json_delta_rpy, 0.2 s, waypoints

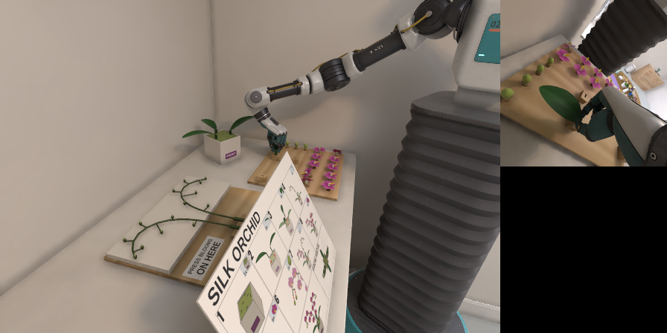R 227 -575 859, 4 4 -100, -49 87 1, 1, tips 15 34 124, 16 56 126, 6 44 68, -10 40 59, -21 40 54. Base. Camera 1012 159 1333, -58 -67 -46, -76 65 2

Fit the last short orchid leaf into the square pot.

{"arm": {"position": {"x": -0.3, "y": -0.3, "z": 6.7}, "grip": 0.00, "thumb": {"thumb_x": 2.0, "thumb_y": 13.4, "thumb_z": -3.9}, "index": {"index_x": 2.5, "index_y": -14.7, "index_z": -5.8}, "middle": {"middle_x": 0.0, "middle_y": 0.0, "middle_z": -2.1}, "ring": {"ring_x": 0.0, "ring_y": 1.1, "ring_z": -2.1}, "little": {"little_x": 0.3, "little_y": 0.4, "little_z": -1.3}}, "base": {"forward": 0.0, "left": -0.1, "turn_left": 0.0}}
